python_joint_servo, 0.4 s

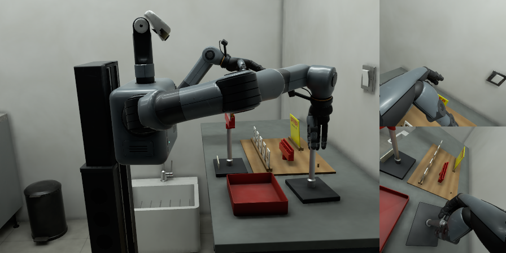R joints 97 49 -81 89 110 -73 -19, 591 -45 1013, -7 -34 -94, 20 92 -35, 22, tips 17 28 124, 25 66 124, 6 67 125, -14 66 121. L joints -14 58 59 122 -100 77 -112, 443 392 1186, 59 -59 -55, -71 -71 1, 96, tips 17 13 122, 29 -106 124, 6 -107 125, -18 -107 121. Torso joints 602. Base. Camera 325 -1173 1384, -11 96 -26, 99 10 -5
right.servo_j([1.695, 0.851, -1.409, 1.554, 1.919, -1.266, -0.337])
right.gripper.move(0.022)
right.move_thumb(0.017, 0.028, 0.124)
right.move_index(0.025, 0.066, 0.124)
right.move_middle(0.006, 0.067, 0.125)
right.move_ring(-0.014, 0.066, 0.121)
left.servo_j([-0.240, 1.017, 1.036, 2.130, -1.738, 1.345, -1.947])
left.gripper.move(0.096)
left.move_thumb(0.017, 0.013, 0.122)
left.move_index(0.029, -0.106, 0.124)
left.move_middle(0.006, -0.107, 0.125)
left.move_ring(-0.018, -0.107, 0.121)
torso.move(0.602)
base.move(0.000, 0.000, 0.000)

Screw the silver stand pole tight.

right.servo_j([1.654, 0.737, -1.315, 1.415, 2.006, -1.513, -1.170])
right.move_thumb(0.017, 0.027, 0.124)
right.move_index(0.025, 0.067, 0.124)
right.move_middle(0.006, 0.067, 0.124)
right.move_ring(-0.015, 0.067, 0.121)
left.servo_j([-0.241, 1.016, 1.036, 2.130, -1.738, 1.345, -1.948])
base.move(0.000, 0.000, -0.001)
